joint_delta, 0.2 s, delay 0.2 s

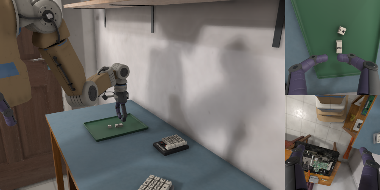R joints 118 -13 -89 90 -84 27 105, 283 26 336, 0 0 -100, 0 100 0, 126, tips 0 -74 146, 0 74 147. L joints -1 20 119 83 -34 -105 -106, -87 650 44, 1 0 -100, -94 35 -1, 18, tips 0 18 130, 0 -17 131. Torso joints 601. Base. Camera 740 -11 514, -68 66 -31, 70 72 0

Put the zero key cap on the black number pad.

R500500499499500500499500 L478498518475496526484500t500499500i500500500 B500500500
